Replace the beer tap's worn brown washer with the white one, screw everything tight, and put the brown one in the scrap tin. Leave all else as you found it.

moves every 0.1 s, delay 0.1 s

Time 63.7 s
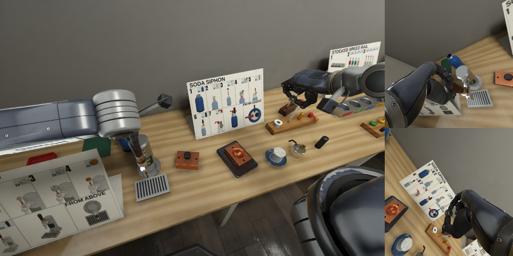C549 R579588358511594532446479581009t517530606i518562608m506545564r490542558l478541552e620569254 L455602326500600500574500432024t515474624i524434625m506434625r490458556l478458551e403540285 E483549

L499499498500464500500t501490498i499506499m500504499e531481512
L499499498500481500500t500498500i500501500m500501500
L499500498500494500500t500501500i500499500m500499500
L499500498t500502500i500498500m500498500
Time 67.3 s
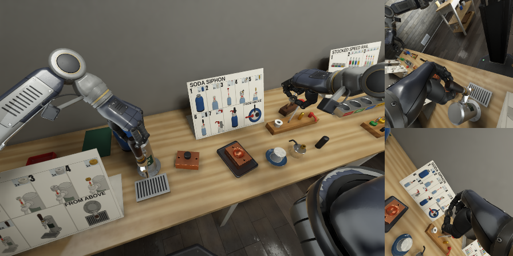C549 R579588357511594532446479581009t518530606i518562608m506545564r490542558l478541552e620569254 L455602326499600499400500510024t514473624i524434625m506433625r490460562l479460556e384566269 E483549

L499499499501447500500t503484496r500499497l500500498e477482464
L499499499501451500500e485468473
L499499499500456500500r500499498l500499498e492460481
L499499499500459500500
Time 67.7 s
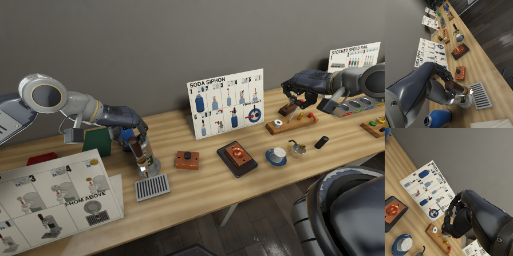C549 R579589358511594532446479581009t518530606i518562608m506545564r490542558l478541552e620569254 L455603326499600500417499445024t515472624i524434625m506433625r490459559l479460553e378559259 E483549

L500499499501460500500e503471499
L500499499501461500500i498508498r500499498l500499499e505493510
L499499499500459499500e511502521
Rt499501500 L499499499500456499500
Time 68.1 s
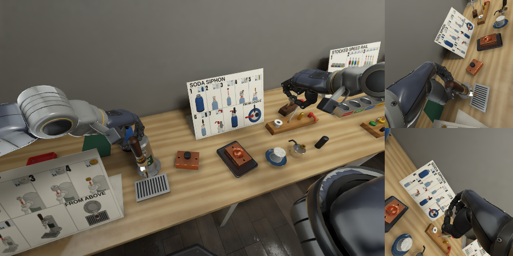C549 R579588358511594532446479581009t518530606i518562608m506545564r490542558l478541552e620569254 L455602326500600500470500405024t515472624i524434625m506433625r490458557l478459552e380549261 E483549

L499499499500452500500
L500500499500448501500
L499499500500445501500e544487546
L499499499500444500500e547487540
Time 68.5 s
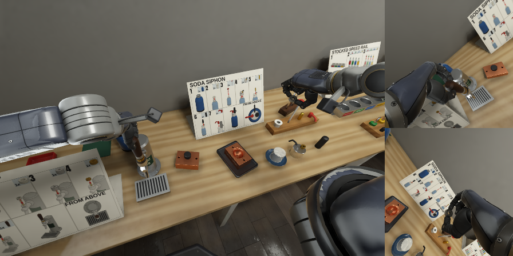C549 R579588358511594532446479581009t518530607i518562608m506545564r490542558l478541552e620569254 L455602326500600500542500409024t515473624i524434625m506434625r490458556l478458551e394543278 E483549

L499499499500447500500e545485531
L499499499500453500500e539485522
L499499499500465500500t502491498i499504499m500504499r500499500e528487513
L499499498499482500500t501499500i500501500m500501500r500500499
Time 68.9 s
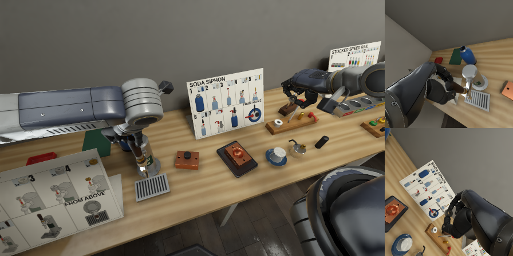C549 R579588358511594532446479581009t518530607i518562608m506545564r490542558l478541552e620569254 L455602326500600501592500461024t515473624i524434625m506434625r490458556l478458551e410537288 E483549

Lt501501500i500498500m500499500r500501500
Lt501502500i500497500m500497500r500501500
L499500499t500503500i500496500m500496500
Lt500505500i500495500m500495500r500500502l500501501
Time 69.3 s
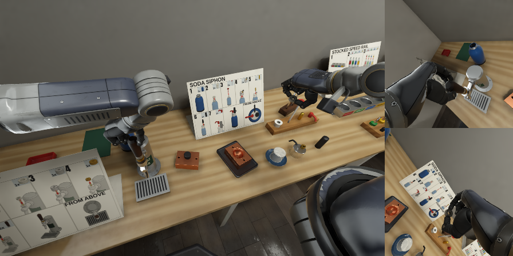C549 R579588357511594532446479581009t518530607i518562608m506545564r490542558l478541552e620569254 L455602326500600500595500470029t515476625i524432625m506431625r490459556l478458551e411537289 E483549

Lr500501506l501502503
Lt500502500r500501504l501502506
L499500498500507500500m500499500r500501503l500500504
L499500498500523500500i500499500r500500502l500500502e487494490
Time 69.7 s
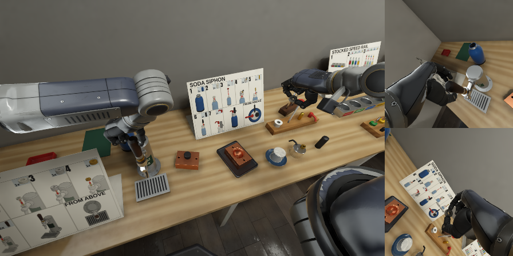C549 R579588358511594532446479581009t518530607i518562608m506545564r490542558l478541552e620569254 L455602326500600499595500468037t515480625i524428625m506427625r490460561l479461556e410537288 E483549

L499499498501538500500l500500502
L499499498500548499500r500500502
L499500498500553499500r500500502l500500502e455514468
Rt499502498 L499500498500555500500r500500502
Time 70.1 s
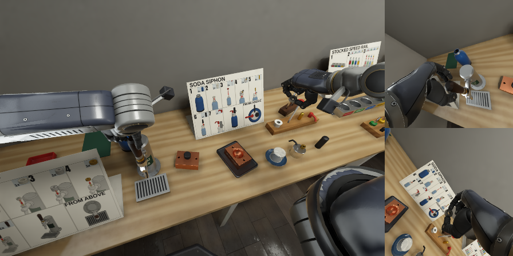C549 R579588357511594532446479581009t518530607i518562608m506545564r490542558l478541552e620569254 L455602326500600499560499420038t515480625i524427625m506427625r491460563l478460558e395537277 E483549

L499499499501553500500r500500502
L499499499501548499500r500500502l501500501e466519460
L499499499500545499500
L500499499500543499500
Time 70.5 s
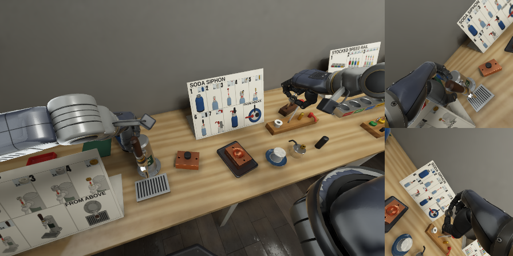C549 R579588358511594532446479581009t517530606i518562608m506545564r490542558l478541552e620569254 L455602326499600499488499401038t515480625i524427625m506427625r491460566l479460559e381545262 E483549

L500499500500540499500
L499500500500539499500e492527492
L499500499500541499500e497523499
L499499499500543499500
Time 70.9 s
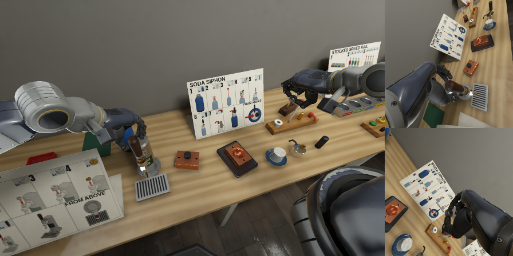C549 R579588358511594532446479581009t517530606i518562608m506545564r490542558l478541552e620569254 L455602326499600499439499421038t515480625i524427625m506427625r491460566l479460560e377554258 E483549

L500499499500546500500e509524520
L500500499500551500500
L500500499500554500500e523512536
L500500499500555500500
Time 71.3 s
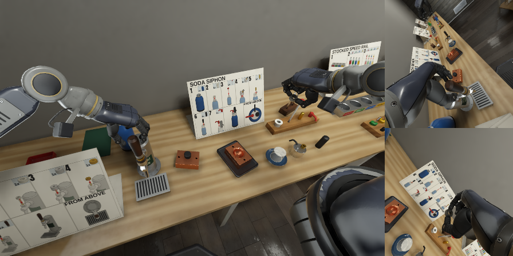C549 R579587358511594532446479581009t517530606i518562608m506545564r490542558l478541552e620569254 L455601326500600499402499478038t515480625i524427625m506427625r491460566l479460560e381563265 E483549

L500500498500552500500t500494499i500507500m500508500e533499540
L500500498500546500500t500494499i500510500m500510500
L499499498501533501500t500495500i500504500m500505500
L499499498501516501500t500502500i500504500
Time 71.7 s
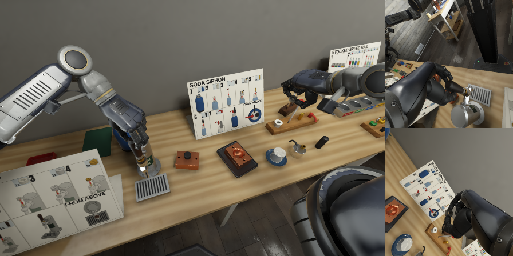C549 R579589357511594532446479581009t517530606i518562608m506545564r490542558l478541552e620569254 L455602326501600500418501557027t515476624i524433625m506434625r491460566l479460560e396565282 E483549

L498499498500505501500t500496499i499502499m500502499
Lt501489498i499505499m500506498r500500497l500500497
L498500499500492501500t501489498e495496496
L499500499500475500500i499505499r500500497
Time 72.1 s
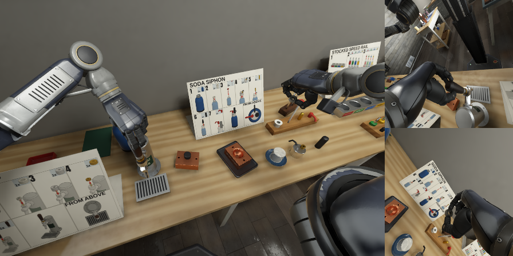C549 R579588357511594532446479581009t517530606i518562608m506545564r490542558l478541552e620569254 L455602326500600500422500563025t515474624i524434625m506434625r491460564l479460558e396564283 E483549

L499500499500460500500t501489498i499507499m499508498r500500497l500500498
L498500499501450500500t501487497i499508498m499508497l501500498e469503465
L498500499501446500500t501485496i499508498m500509497r499500497l501499498
L498500499500445500500r499500497l500499498e473487461
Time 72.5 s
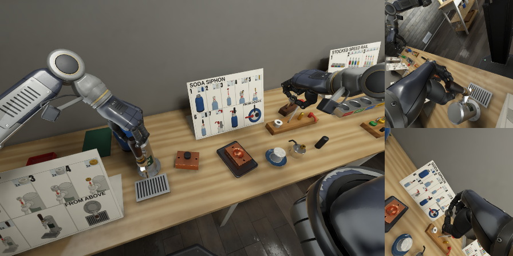C549 R579588357511594532446479581009t517530606i518562608m506545564r490542558l478541552e620569254 L455602326499600500401499516024t515474624i524435625m506435625r491460561l479460556e387565273 E483549

L499500499500448500500l500500498e480475467
L499500499501453500500r500499497l500500498e487464473
L498500499501457500500
L498500498501460500500e500466490
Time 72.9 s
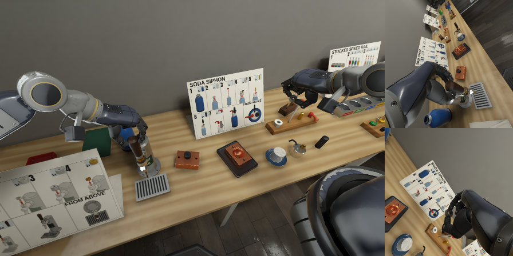C549 R579588358511594532446479581009t517530606i518562608m506545564r490542558l478541552e620569254 L455601326499600499423499436024t515473624i524435625m507435625r490460558l479460553e378551257 E483549

L499500498501461500500t502485496r500499499l500499499e503484501
L499501498500461500500e505506513
L499500498500459500500e510509523
L499500498500455500500r500498499
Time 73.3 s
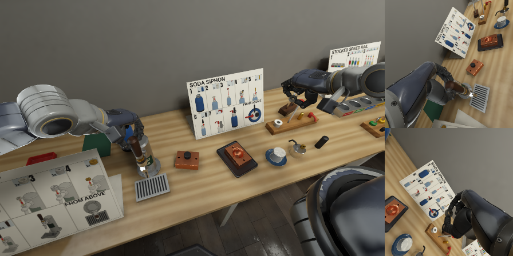C549 R579588358511594532446479581009t517530606i518562608m506545564r490542558l478541552e620569254 L455602326500600500464500407024t515473624i524435625m507435625r490459556l478459552e378548259 E483549

L499500498500451501500
L499500499500448501500e538482544
L499500499500446501500
L499500498500444501500e548489541
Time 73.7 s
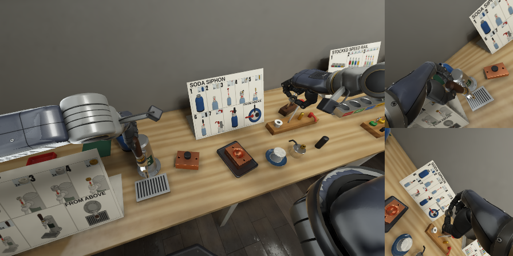C549 R579588358511594532446479581009t517530606i518562608m506545564r490542558l478541552e620569254 L455602326501600500534499406024t515474624i524435625m507435625r490457556l478458551e389544274 E483549

L499500498499448501500e548481531
L499500499499454501500e541479521
L499500498500467501500t501492498i499504499m500505498
L499500498500484500500t501500500i500499500m500500501
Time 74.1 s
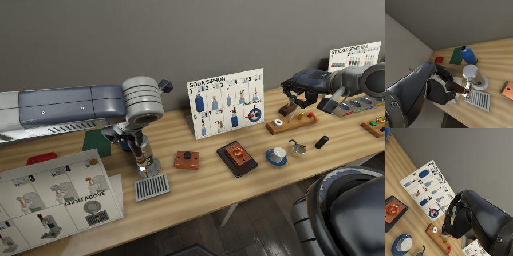C549 R579588358511594532446479581009t517530606i518562608m506545564r490542558l478541552e620569254 L455602326500600500590500457024t515474624i524435625m507435625r490457556l478458551e408537287 E483549

Lt500501500i500498500m500498500
Lt500502500i500497500m500497500
L500500499500500500500t500503500i500496500m500496499
Lt500505500i500494500m500494500r500501502l500501501
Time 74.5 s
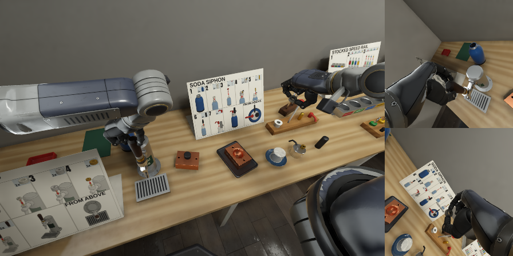C549 R579588357511594532446479581009t517530606i518562608m506545564r490542558l478541552e620569254 L455602326500600500595500470028t515476624i524433625m507433625r490457556l478458551e410538289 E483549

L500499499500508500500t500504500r500503503l500501504e497495496
L499499498500525500500t500501500r500502506l500501503
L498499498501540500500r500501504l501502503e474491479
Rt500501499 L498500498501549500500l501501504
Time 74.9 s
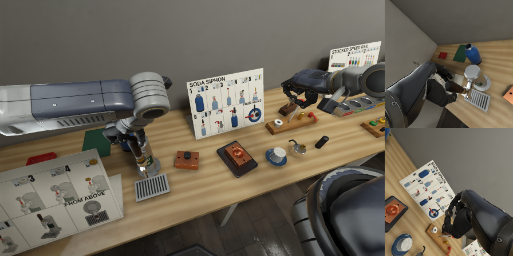C549 R579588357511594532446479581009t517530606i518562608m506545564r490542558l478541552e620569254 L455602326500600499585500447038t515480624i524427625m507427625r490460560l478460555e404535283 E483549

L499500498500553500500r500500502l501501504e454515468
L500500498500555499500l500500503
L499499499500553499500r500500502
L499498499501549500500r500500502l500500501e467520461
